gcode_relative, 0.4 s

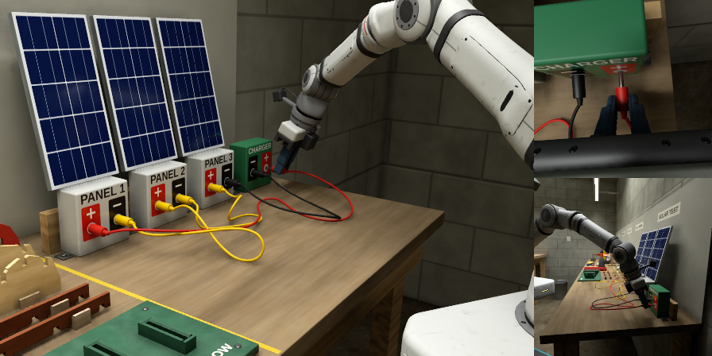R 825 54 53, 34 23 -91, 55 -83 -1, 14. Camera -330 595 375, 88 -39 -26, -39 -92 3

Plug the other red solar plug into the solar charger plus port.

G91 G1 X16.8 Y11.8 Z0.1 A0.2 B-0.2 C-0.4 S0.4
